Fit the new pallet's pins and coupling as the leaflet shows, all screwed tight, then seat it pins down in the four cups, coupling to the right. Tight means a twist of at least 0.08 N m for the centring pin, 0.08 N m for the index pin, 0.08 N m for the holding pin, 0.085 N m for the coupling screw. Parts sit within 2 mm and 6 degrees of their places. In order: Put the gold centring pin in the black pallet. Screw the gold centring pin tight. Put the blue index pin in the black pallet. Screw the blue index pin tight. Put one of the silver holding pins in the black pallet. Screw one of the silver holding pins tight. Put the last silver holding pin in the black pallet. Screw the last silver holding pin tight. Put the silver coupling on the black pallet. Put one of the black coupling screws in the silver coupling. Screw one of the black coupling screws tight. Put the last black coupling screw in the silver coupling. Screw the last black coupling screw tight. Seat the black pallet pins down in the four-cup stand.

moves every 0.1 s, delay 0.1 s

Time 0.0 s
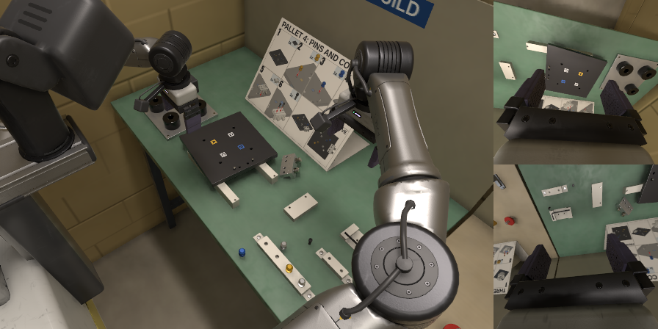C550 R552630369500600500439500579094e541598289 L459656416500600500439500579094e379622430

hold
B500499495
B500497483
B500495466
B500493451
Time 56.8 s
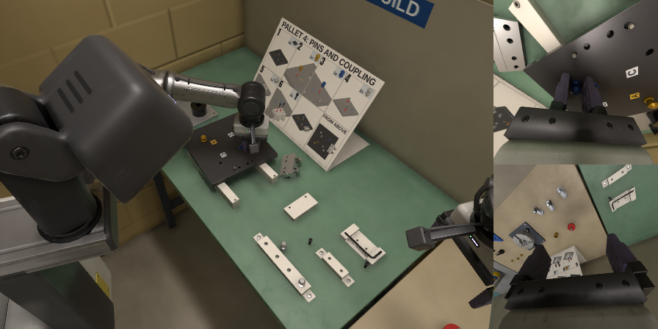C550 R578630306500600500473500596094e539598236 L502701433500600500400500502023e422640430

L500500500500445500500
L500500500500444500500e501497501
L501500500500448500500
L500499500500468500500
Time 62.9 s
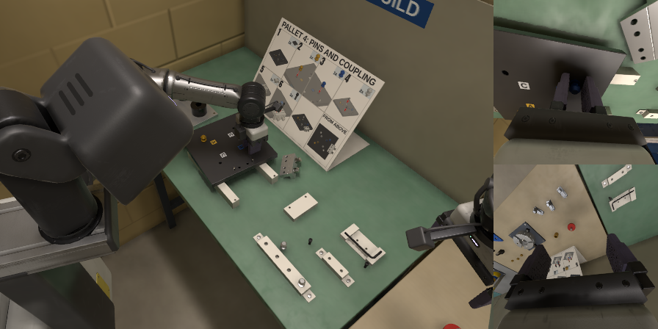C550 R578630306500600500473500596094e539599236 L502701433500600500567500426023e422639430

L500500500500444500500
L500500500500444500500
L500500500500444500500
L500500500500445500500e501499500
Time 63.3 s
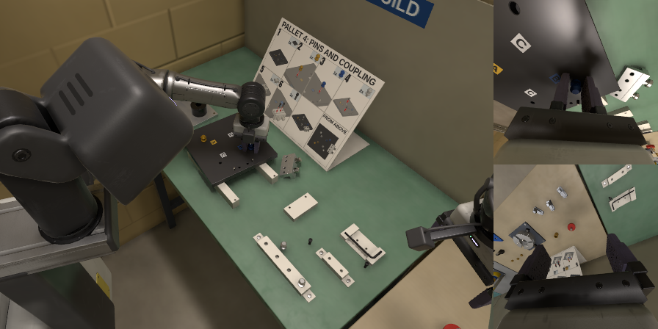C550 R578630306500600500473500596094e539599236 L502701433500600500600500501023e422640430

L500500500500445500500
L500500500500444500500
L500500500500444500500
L500500500500445500500
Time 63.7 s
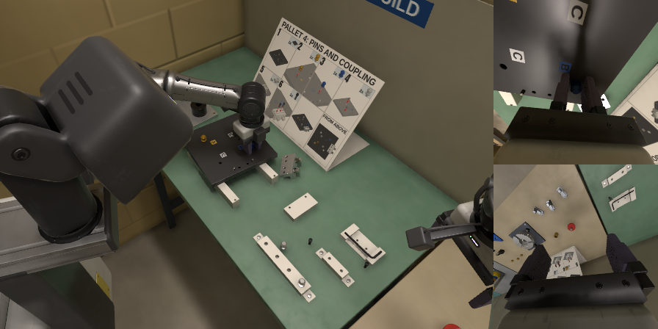C550 R578630306500600500473500596094e539598236 L502701433500600500574500567023e422640430

L500500500500445500500
L500500500500444500500e500499500
L500500500500444500500
L500499500500444500500
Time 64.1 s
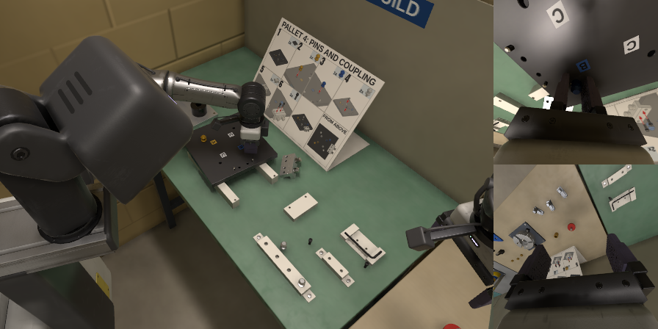C550 R578630306500600500473500596094e539598236 L502701433500600500500500600023e422640430

L500500500500445500500
L500500500500445500500
L500500500500444500500e500497501
L500500500500444500500
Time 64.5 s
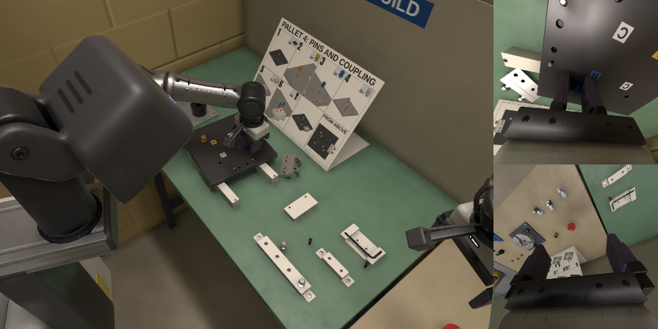C550 R579631306500600500473500596094e539599236 L502701433500600500419500559023e422640430

L500499500500444499500
L500500500500444500500
L500500500500445500500
L500500500500445500500
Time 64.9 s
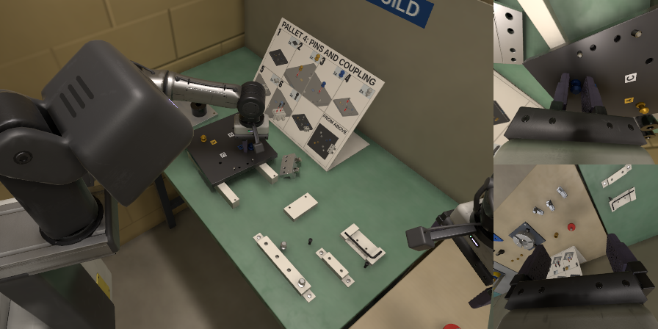C550 R578630306500600500473500596094e539599236 L502701433500600500401500490023e422640430

L500500500500445500500
L500500500500445500500
L500500500500458500500
L500500500500481500500
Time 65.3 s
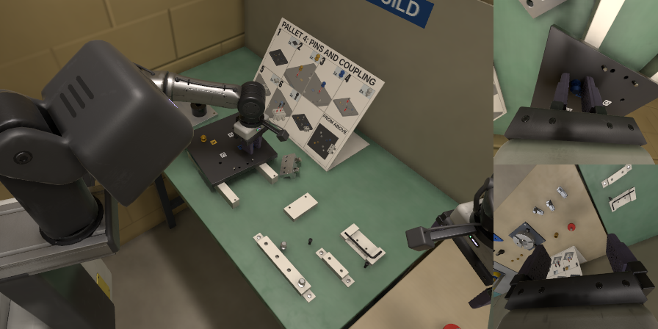C550 R578630306500600500473500596094e539599236 L502701433500600500442500418023e422641430

hold
L500500500500500500477
hold
hold
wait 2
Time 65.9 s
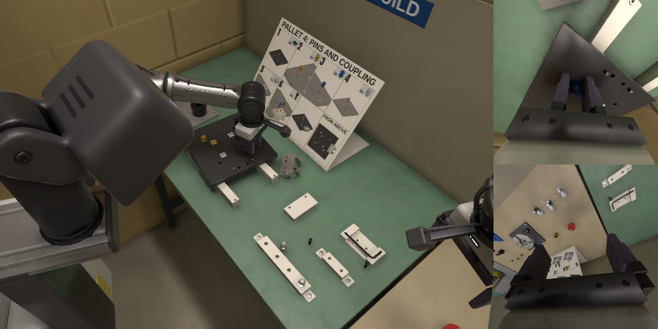C550 R578630306500600500473500596094e539599236 L502701433500600500446500416023e422641430

hold
hold
L500500500500515500500
L500500500500537500500
